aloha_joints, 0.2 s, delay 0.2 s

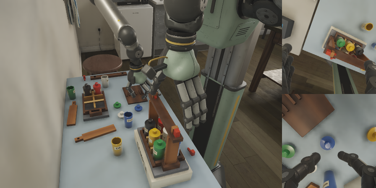R joints 85 35 -121 128 -61 -21 47, 316 -144 90, -5 5 -100, -65 76 6, 31, tips 0 -25 145, 23 103 129, 0 24 146, -23 100 131. L joints 138 46 -130 122 -71 25 -107, 455 265 364, 0 0 -100, 9 -100 0, 126, tips 0 76 145, 23 -74 147, 0 -74 147, -23 -74 147. Torso joints 835. Base. Camera 717 552 657, -42 -71 -57, -86 51 0
[2.410, 0.811, -2.277, 2.122, -1.248, 0.430, -1.874, 1.00, 0.000, 0.076, 0.145, 0.023, -0.074, 0.147, 0.000, -0.074, 0.147, -0.023, -0.074, 0.147, 1.491, 0.611, -2.120, 2.234, -1.070, -0.364, 0.821, 0.25, 0.000, -0.025, 0.145, 0.023, 0.103, 0.129, 0.000, 0.024, 0.146, -0.023, 0.100, 0.131, 0.835, 0.000, 0.000, 0.000]

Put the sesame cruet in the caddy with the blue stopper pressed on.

[2.410, 0.811, -2.277, 2.123, -1.248, 0.429, -1.873, 1.00, 0.000, 0.076, 0.145, 0.023, -0.074, 0.147, 0.000, -0.074, 0.147, -0.023, -0.074, 0.147, 1.400, 0.577, -2.165, 2.118, -0.981, -0.418, 0.727, 0.24, 0.000, -0.024, 0.145, 0.023, 0.103, 0.128, 0.000, 0.023, 0.146, -0.023, 0.103, 0.129, 0.835, 0.000, 0.000, 0.000]
